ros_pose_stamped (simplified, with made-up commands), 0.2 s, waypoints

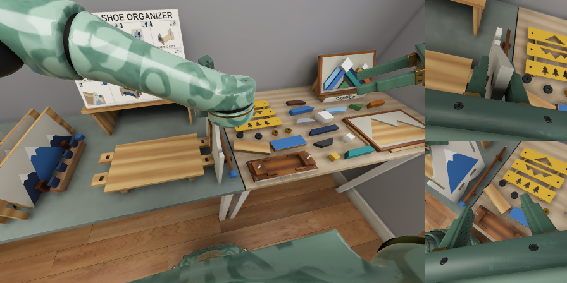R 400 -413 361, 53 55 -65, 71 -71 -1, 66. L 511 -80 254, 76 1 -65, 1 -100 1, 22. Base. Camera 164 -15 528, 61 -12 -78, -19 -98 0
right_pose: {position: {x: 0.4003, y: -0.4127, z: 0.3608}, orientation: {x: -0.839, y: -0.346, z: -0.387, w: 0.166}}
right_gripper: {position: 0.0659}
left_pose: {position: {x: 0.5115, y: -0.0796, z: 0.2538}, orientation: {x: 0.907, y: 0.008, z: 0.421, w: 0.001}}
left_gripper: {position: 0.0219}
base: {forward: 0.0000, left: 0.0000, turn_left: 0.000}

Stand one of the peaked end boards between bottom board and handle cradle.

right_pose: {position: {x: 0.4002, y: -0.4126, z: 0.3608}, orientation: {x: -0.839, y: -0.346, z: -0.387, w: 0.165}}
left_pose: {position: {x: 0.5111, y: -0.0796, z: 0.2534}, orientation: {x: 0.908, y: 0.004, z: 0.419, w: 0.000}}
left_gripper: {position: 0.0269}
